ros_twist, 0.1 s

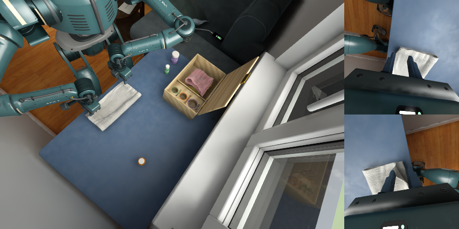R 305 -235 797, -8 -23 -97, -98 -18 13, 35. L 259 -6 798, 0 1 -100, 98 21 0, 32. Base. Camera 693 -198 1576, -15 33 -93, 64 75 17

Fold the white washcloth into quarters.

right_twist: {linear: {x: 0.020, y: 0.003, z: 0.040}, angular: {x: 0.02, y: -0.08, z: -0.52}}
right_gripper: {position: 0.038}
left_twist: {linear: {x: 0.002, y: 0.041, z: 0.089}, angular: {x: 0.00, y: 0.00, z: 0.35}}
left_gripper: {position: 0.041}
cmd_vel: {linear: {x: 0.000, y: 0.000}, angular: {z: 0.00}}
